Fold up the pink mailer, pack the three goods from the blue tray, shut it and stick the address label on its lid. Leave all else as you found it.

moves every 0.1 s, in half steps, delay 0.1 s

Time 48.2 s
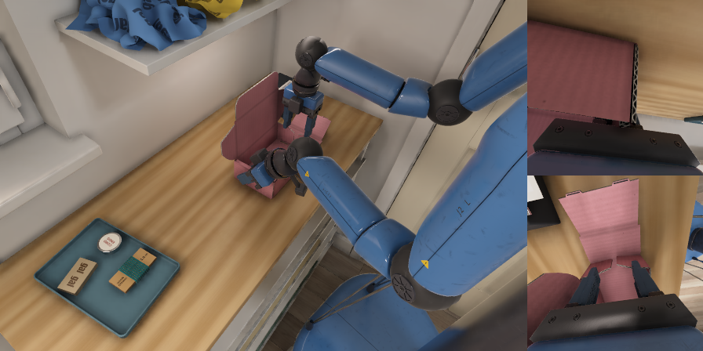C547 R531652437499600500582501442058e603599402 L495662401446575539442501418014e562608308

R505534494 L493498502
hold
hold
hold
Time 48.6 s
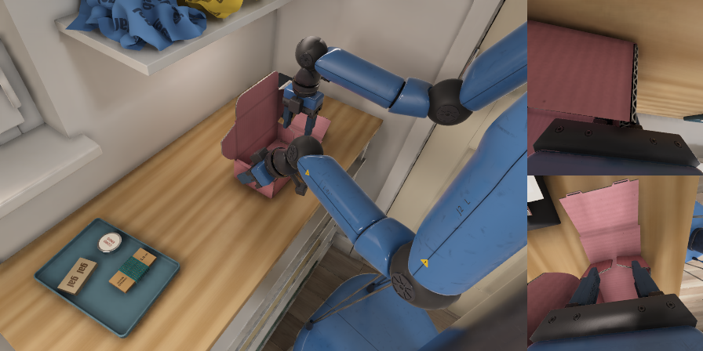C547 R531652437499600500582501442058e603599402 L495662401445575538442499418013e562608308

hold
L494506500
L496514496
L497518494
L498526493
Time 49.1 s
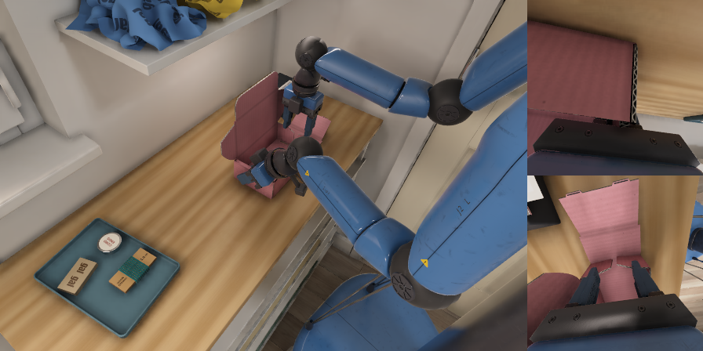C547 R531652437499600500582501442058e603599402 L494662401446575538442500418013e562608308

L498530490
L498534490
L500536489
L500538489
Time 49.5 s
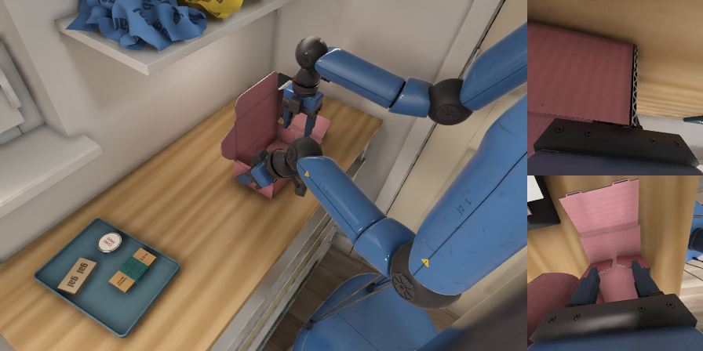C547 R531652437499600500582501442058e602598403 L494663401446575538442500418014e562608308

hold
hold
hold
R504530496 L500536489
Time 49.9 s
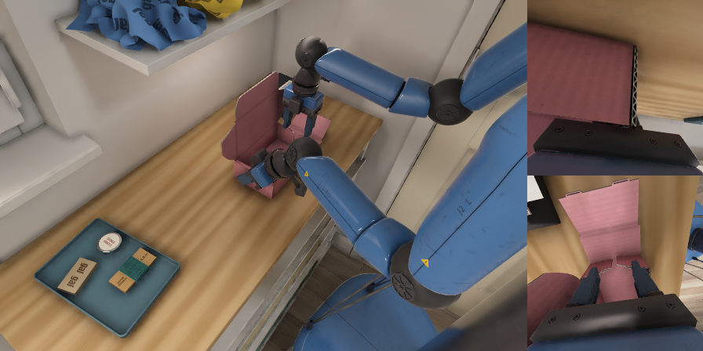C547 R531652437499600500582501442057e602598403 L495663401446575538442501418014e562608308

R503510497 L500526494
R504488501500502500493 L499516499
R525470515502518513500 L500514500
R545462528504538525500
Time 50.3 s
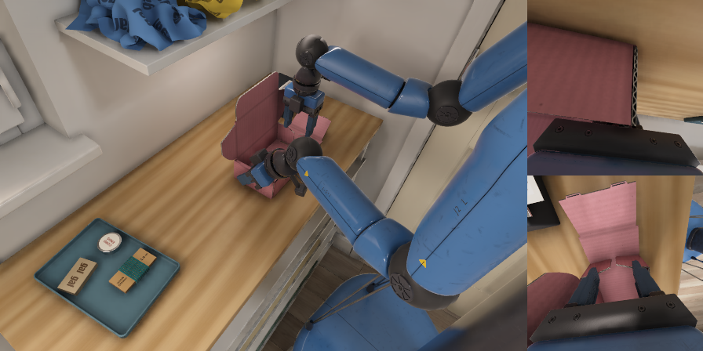C547 R533649438496600501578504438055e606601402 L495663401446575538442500418014e562608308

R549474532497552521500
R540488534488562513500
R530494536482564511500
R527496533482564511500
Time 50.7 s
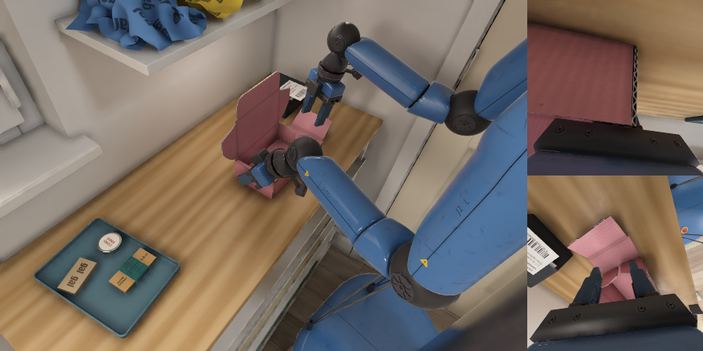C547 R543644445483599499543506410050e616604401 L495663401446575538442500419014e562608308

R528498534482564508500
R530498538480564506500
R527502544480564504500
R527506550480562501500
